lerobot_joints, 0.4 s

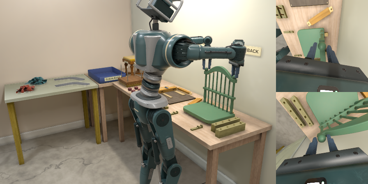R joints 85 25 -84 69 -94 92 -118, 565 -142 321, -2 1 -100, 30 95 0, 33. L joints 84 24 -82 70 82 -93 119, 566 135 323, 1 0 -100, 96 -29 1, 34. Torso joints 499. Base. Camera -763 -1311 765, 43 85 -31, 89 -46 -3
{"right_j1.pos": 85.2, "right_j2.pos": 24.6, "right_j3.pos": -84.5, "right_j4.pos": 69.2, "right_j5.pos": -94.3, "right_j6.pos": 92.0, "right_j7.pos": -118.3, "right_grip.pos": 30, "left_j1.pos": 84.0, "left_j2.pos": 23.7, "left_j3.pos": -82.0, "left_j4.pos": 70.1, "left_j5.pos": 82.4, "left_j6.pos": -93.1, "left_j7.pos": 118.8, "left_grip.pos": 31, "t1.pos": 499.1, "forward.pos": 0.0, "left.pos": 0.0, "turn_left.pos": 0.0}

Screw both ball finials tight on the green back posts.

{"right_j1.pos": 85.4, "right_j2.pos": 24.4, "right_j3.pos": -85.3, "right_j4.pos": 68.9, "right_j5.pos": -93.9, "right_j6.pos": 91.4, "right_j7.pos": -162.8, "right_grip.pos": 30, "left_j1.pos": 82.7, "left_j2.pos": 23.5, "left_j3.pos": -80.4, "left_j4.pos": 69.9, "left_j5.pos": 81.1, "left_j6.pos": -93.7, "left_j7.pos": 163.6, "left_grip.pos": 31, "t1.pos": 499.7, "forward.pos": 0.0, "left.pos": 0.0, "turn_left.pos": 0.0}
